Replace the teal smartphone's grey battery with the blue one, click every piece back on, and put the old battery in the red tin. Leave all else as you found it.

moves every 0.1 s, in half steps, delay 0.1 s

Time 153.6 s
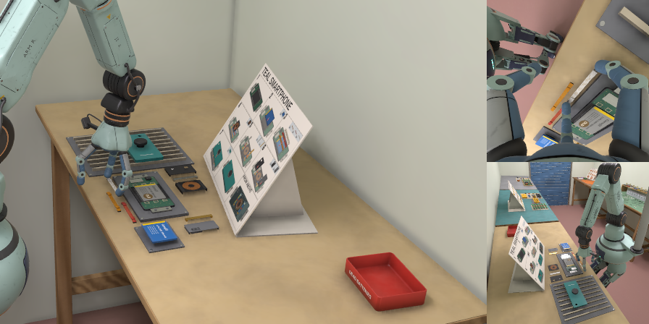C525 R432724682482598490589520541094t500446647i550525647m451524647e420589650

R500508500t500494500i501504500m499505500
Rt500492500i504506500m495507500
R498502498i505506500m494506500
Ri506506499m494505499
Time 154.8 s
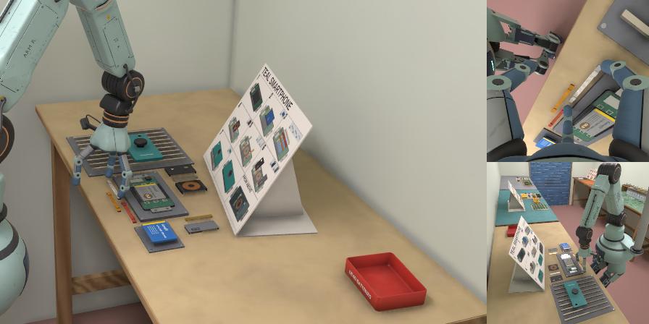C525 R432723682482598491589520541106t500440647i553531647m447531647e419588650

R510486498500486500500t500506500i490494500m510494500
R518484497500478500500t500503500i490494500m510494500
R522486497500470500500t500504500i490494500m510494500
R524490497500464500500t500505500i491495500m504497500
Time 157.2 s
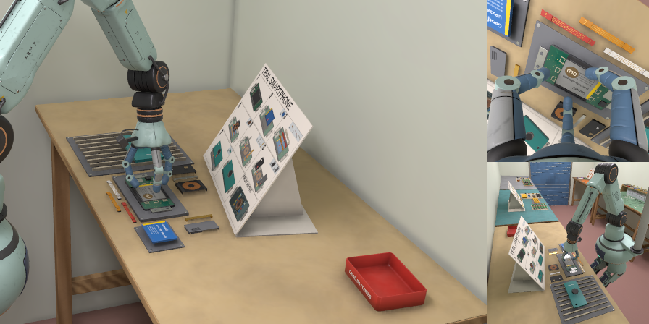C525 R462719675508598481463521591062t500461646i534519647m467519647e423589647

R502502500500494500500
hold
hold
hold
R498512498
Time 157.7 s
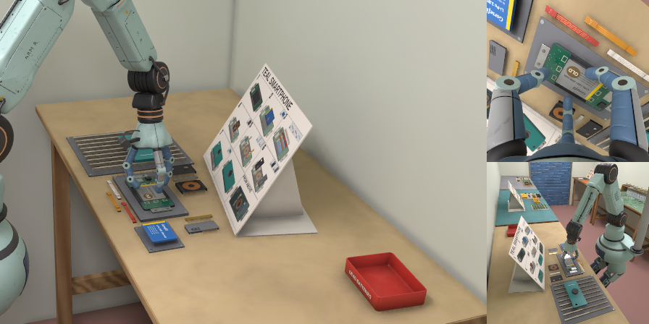C525 R463719675508598481459521589062t500461646i534519647m467519647e423589647

R498522498
R500518498
R500510500t500505501i495497500m505497500
R500506500t500511501i489494500m511494500
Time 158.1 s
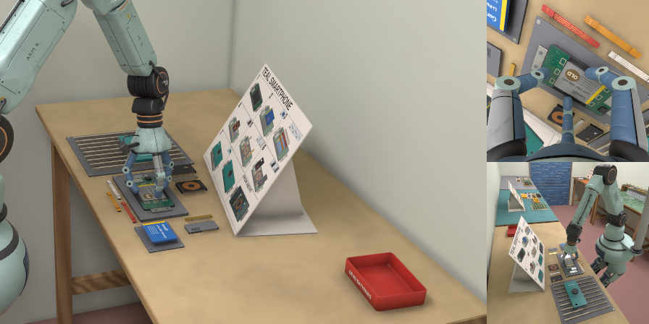C525 R463722675508598481460521589062t500461646i533519647m467519647e425591649

Rt500511500i489494500m511494500
R500500502t500500499i498499499m502499499
Rt500500499i493497497m507497497
R500502500t500503498i489495495m511495495
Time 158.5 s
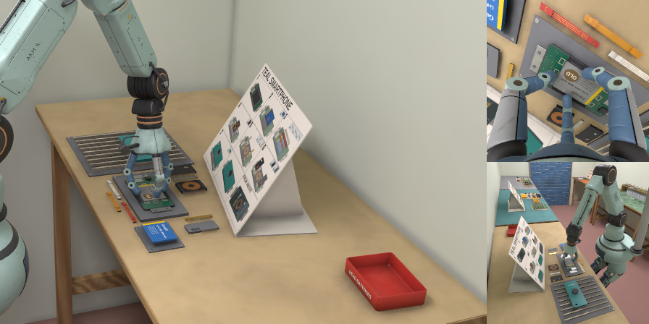C525 R463723675508598481459520589051t500469646i531516648m470516648e425591649

R498500502t500506498i487494495m513494495
R498500502
R498500502m513496496
R500498502
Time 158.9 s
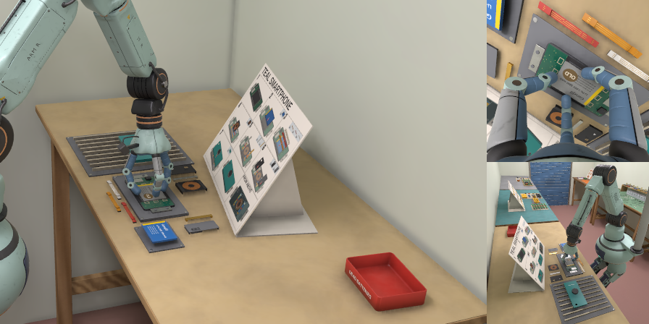C525 R462723676508598481459521589047t500474644i531514646m469514647e425591649

R500494502
R500490500
R500486500i487497497
R500480500
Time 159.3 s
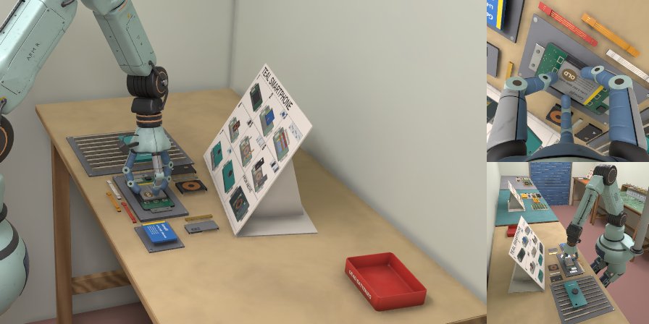C525 R462721676508598481460521589046t500474644i531513646m469513647e424590649

R500478500
R500486500
hold
hold
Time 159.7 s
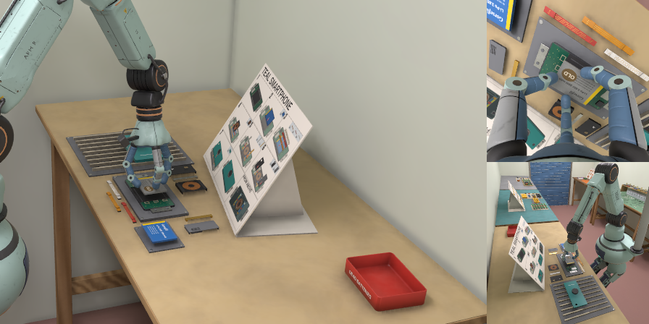C525 R462718676508598481459521589046t500474644i531513646m469513647e422588647

hold
hold
hold
hold
hold
R500498500
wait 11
R496498506
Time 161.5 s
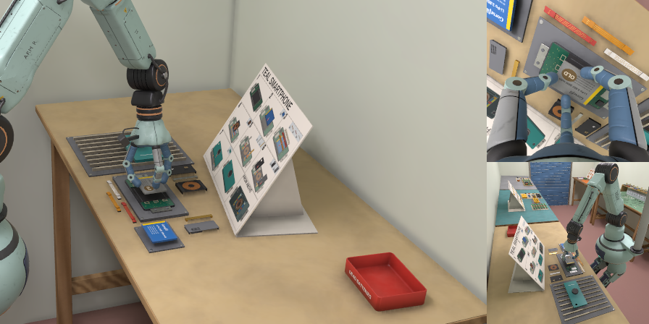C525 R462718676508598481459521589046t500474644i531513646m469513647e422588647

R490496512500504500500
R483496520500514500500
R479496525500524500500
R475498533502530500500
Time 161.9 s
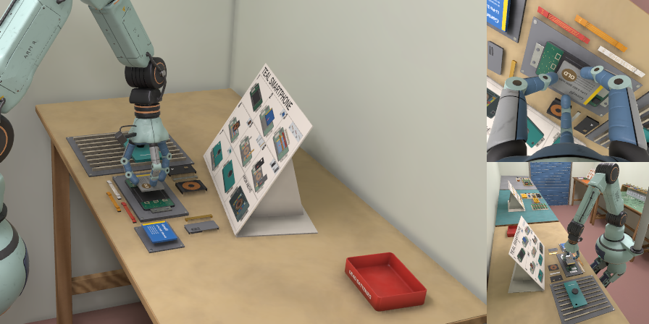C525 R460717679507598481466521592046t500474644i531513646m469513647e421589649

R469498537502536500500
R469498539500538500500
R469498537500538502500
R471500537500538502500
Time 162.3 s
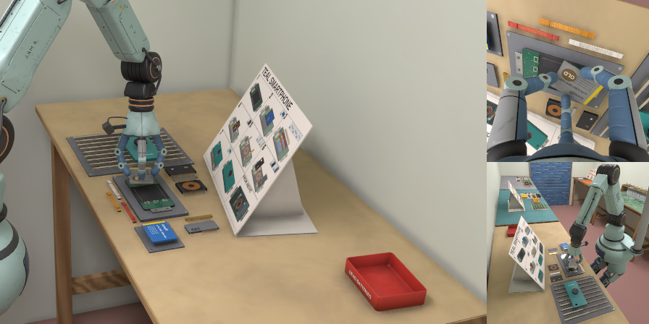C525 R453717687502598480492521598046t500474644i531513646m469513647e420590653

R469500537500538500500
R469500539502538500500
R469500539502538500500
R471502537500536502500
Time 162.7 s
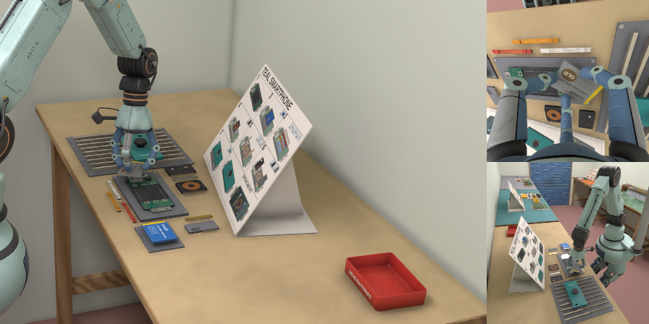C525 R447717695497598480517520596046t500474644i531512646m469513647e420592656

R469502537500536502500
R469502539502538500500
R471502535502538500500
R471502537502538500500
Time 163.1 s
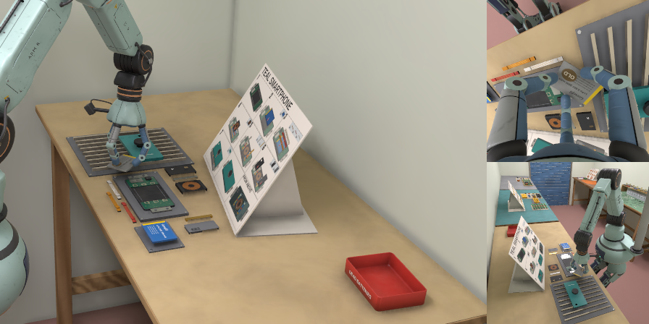C525 R439717704491598482547520586046t500474644i531512646m469513647e418594661

R469504537500536502500
R469506537500538502500
R471508537502538500500
R471510535502538500500
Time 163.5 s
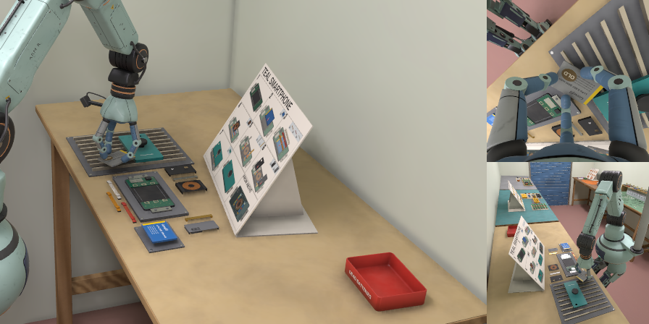C525 R433718712486598485570520569046t500474644i531512646m469513647e417597665

R473512531500536500500
R477514525500536500500
R486512518502530500500
R494510508502522500500
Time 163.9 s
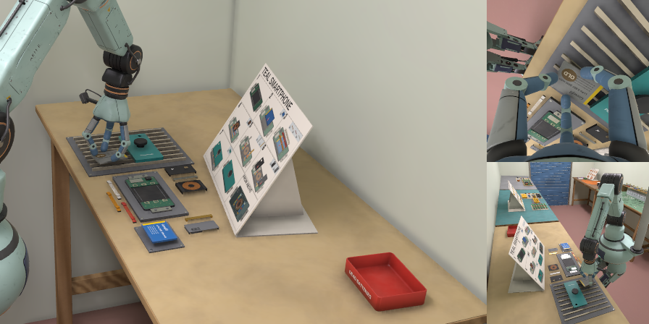C525 R428721718484598489584520550046t500474644i531512646m469513647e416598668

R498508502502514500500i488497496m512497496
R500508500t500497501i492499498m509499498
R500506500t500491502i499503500m501503500
R498504500t500487502i504506500m496506500
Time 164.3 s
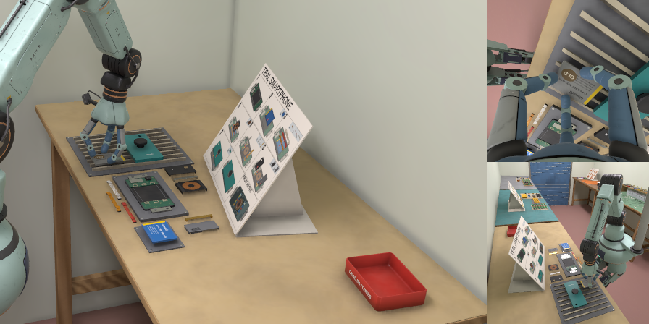C525 R427723720482598492590519540047t500473645i531512646m469513646e417599668

Ri504507500m496507500
R498502500i504507500m495507500
Ri502504500
Ri500501500m499502500
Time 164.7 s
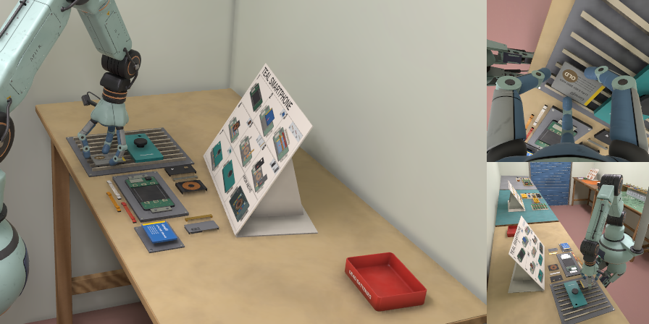C525 R426723720482598492590519540063t500461646i534520646m466519646e417599668

hold
hold
R500492500m500500501
R502484498
R506482486500498500500
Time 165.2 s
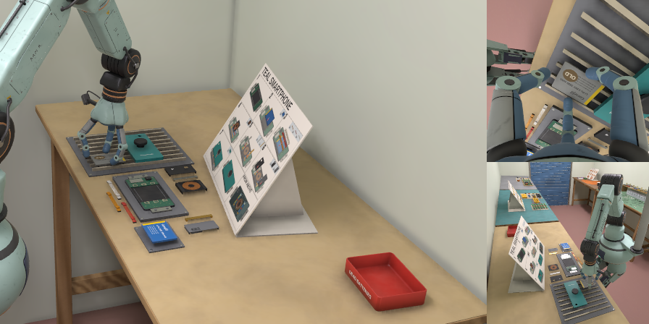C525 R426722720483598492590519540063t500461646i534520646m465520647e416598667

R515482472498494502500m501499500
R525482455500486500500
R532486439500478500500
R536488429500470500500
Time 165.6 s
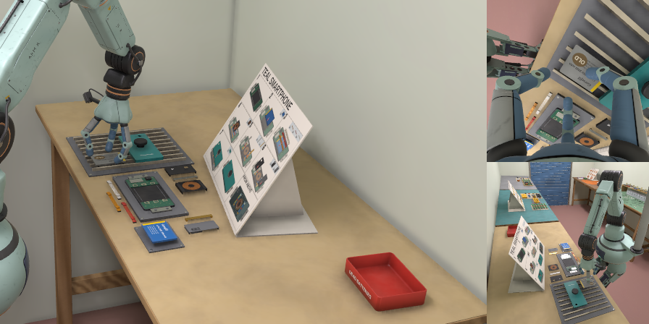C525 R430718712483598491586519547063t500461646i534520646m466520647e417595663

R538492425498464500500
R538494425498462500500
R540494427498464500500
R538496427498464498500
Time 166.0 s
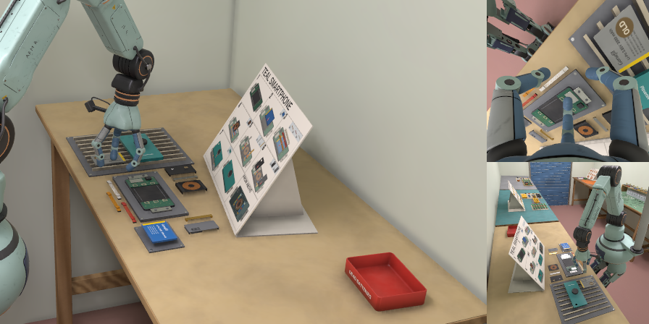C525 R440716694486598486569520570063t500461646i534520646m466520647e419590653

R538498425498462498500
R540498425498462498500
R538500427498464500500
R538500425498462500500
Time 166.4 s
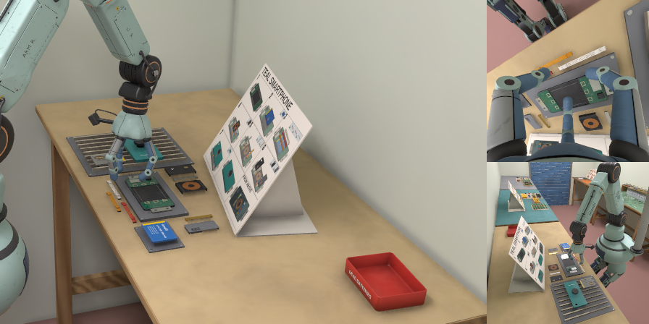C525 R448716677490598483546520586063t500461646i534520646m466520647e420587646

R538500425498462498500
R538500425498462498500
R538500427498462500500
R540500427498464500500
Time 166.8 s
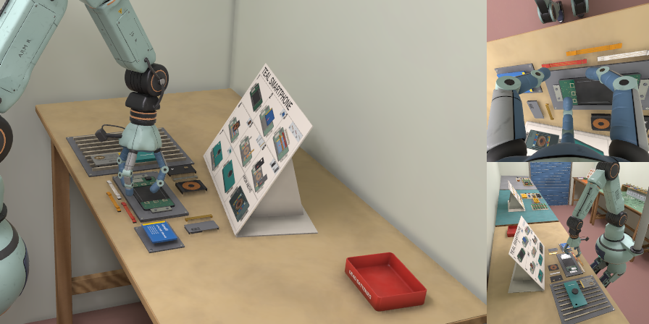C525 R455716662495598481523520595063t500461646i534520646m466520647e421585641

R540502425500464498500
R538502425500462498500
R538502425498462498500
R538504427498464498500
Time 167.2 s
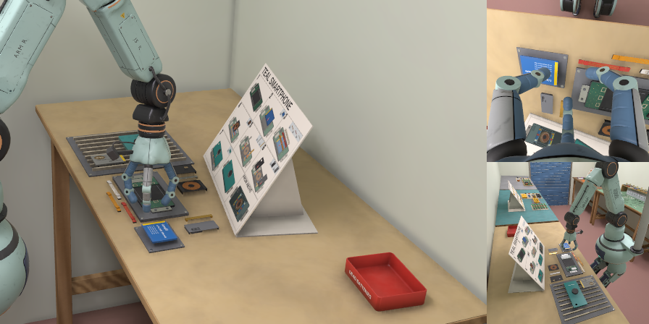C525 R465716644501598481492519598063t500461646i534520646m466520647e422583633

R538506429498464498500
R532506441498466498500
R523506457498470498500
R515506472498478500500
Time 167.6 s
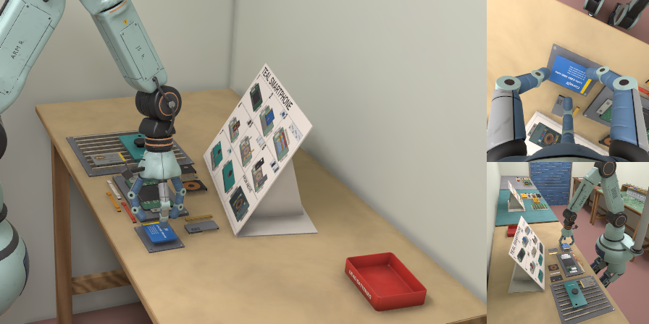C525 R472718631507598481467520592063t500461646i534520646m466520647e424583628

R508504486498486500500
R504502494
hold
hold
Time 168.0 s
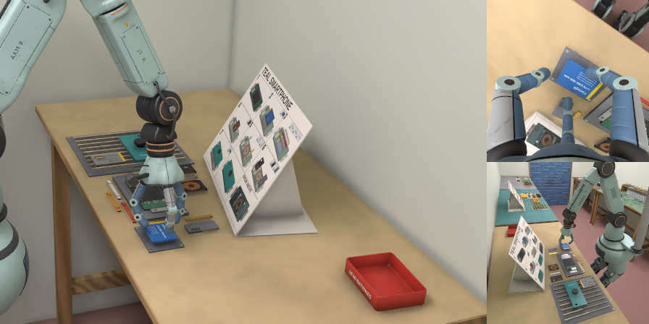C525 R473718629508598481461520590063t500461646i534520646m466520647e424583628

hold
R500510500500498500500
R500520498500496500500
R500520498
R500512500t500505500i495497500m506497500
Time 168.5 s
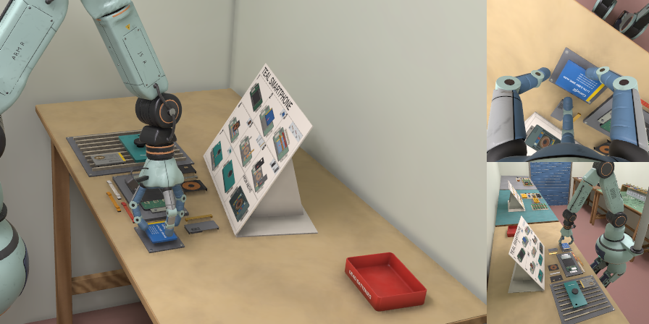C525 R473721629508598481460520589063t500461646i534520646m466520647e426584628

Rt500511500i490494500m511494500
R500502502t500511500i490494500m511494500
R500500502t500505500i498499500m502499499
Rt500499499i495499498m506498497
